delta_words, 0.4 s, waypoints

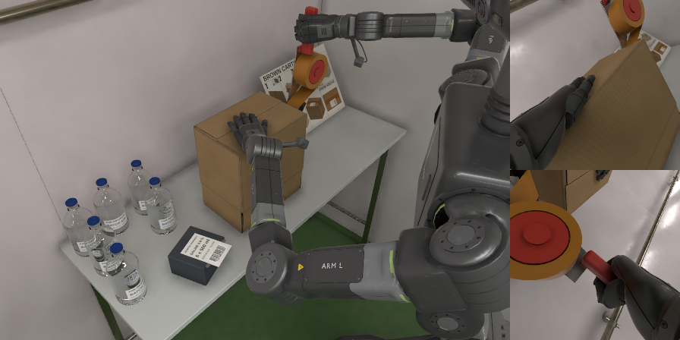R 126 469 1222, -40 13 91, -90 13 -41, 0, tips -4 44 119, 20 35 85, 6 36 71, -9 31 68, -19 30 77. L -16 703 935, -10 90 42, 21 44 -87, 31, tips 56 -105 73, 27 -145 95, 5 -156 99, -18 -147 95, -40 -123 84. Base. Camera 1705, -1 64 77, 100 2 0

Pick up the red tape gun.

R right 6 down 23 away 22 tipnear 4 tipleft 4t502509498i499496494m500501493r499501494l503498493 L left 3 down 21 near 4 tipnear 2 close 4t500502503i500507509m500505505r501504505l500502503 B500500500
